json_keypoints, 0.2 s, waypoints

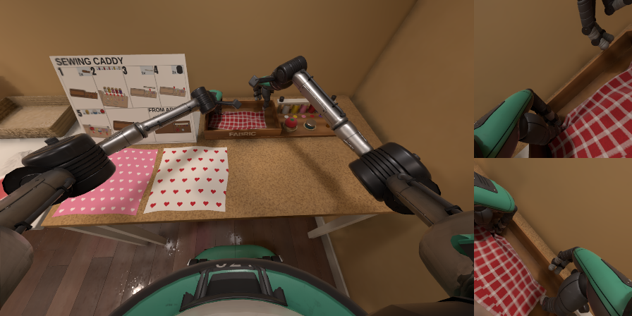R 680 -124 889, 10 0 -100, 95 29 9, 47, tips 15 16 124, 23 78 125, 6 78 126, -10 41 66, -21 39 60. L 697 56 837, 28 0 -96, -95 13 -27, 0, tips 13 -37 125, 21 -48 125, 6 -49 126, -10 -43 56, -22 -42 51. Base. Camera 126 -3 1294, 57 -2 -82, -4 -100 0
{"right": {"points": [668.2, -124.2, 1008.6, 647.8, -134.3, 886.1, 711.6, -114.6, 892.2], "thumb": [14.6, 15.8, 124.4], "index": [23.5, 77.6, 125.2], "middle": [6.1, 78.1, 125.5], "ring": [-9.7, 40.7, 66.2], "little": [-21.2, 39.0, 59.7]}, "left": {"points": [663.9, 55.6, 952.3, 687.4, 57.2, 834.2, 706.5, 54.6, 839.7], "thumb": [13.1, -37.2, 125.4], "index": [21.4, -48.3, 125.0], "middle": [6.2, -49.0, 126.3], "ring": [-10.1, -43.4, 55.7], "little": [-22.0, -42.1, 50.9]}, "base": [0.0, 0.0, 0.000]}

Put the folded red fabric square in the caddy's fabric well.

{"right": {"points": [668.3, -124.2, 1008.5, 648.0, -134.3, 886.0, 711.6, -114.7, 892.1], "thumb": [14.7, 16.2, 124.3], "index": [23.7, 77.1, 125.4], "middle": [6.0, 77.4, 125.5], "ring": [-9.7, 40.7, 65.8], "little": [-20.9, 39.1, 60.0]}, "left": {"points": [663.9, 55.6, 952.1, 687.5, 57.1, 834.1, 706.6, 54.6, 839.5], "thumb": [15.7, -42.2, 122.0], "index": [23.1, -53.7, 124.5], "middle": [6.3, -54.6, 124.3], "ring": [-10.0, -40.8, 61.3], "little": [-21.1, -40.0, 55.5]}}
